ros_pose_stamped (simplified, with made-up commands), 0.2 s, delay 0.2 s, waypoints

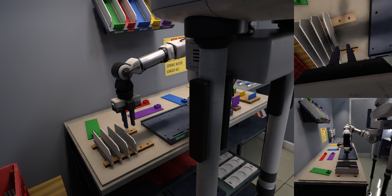R 534 144 104, -1 0 -100, 0 -100 0, 22. Base. Camera -126 440 484, 80 -48 -36, -54 -84 -9
pose: {position: {x: 0.5344, y: 0.1438, z: 0.1039}, orientation: {x: -1.000, y: -0.002, z: 0.003, w: 0.000}}
gripper: {position: 0.0216}
base: {forward: 0.0000, left: 0.0000, turn_left: 0.000}

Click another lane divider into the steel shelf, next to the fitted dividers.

pose: {position: {x: 0.5350, y: 0.1743, z: 0.1019}, orientation: {x: -1.000, y: -0.001, z: -0.001, w: 0.002}}
base: {forward: 0.0001, left: 0.0002, turn_left: 0.000}
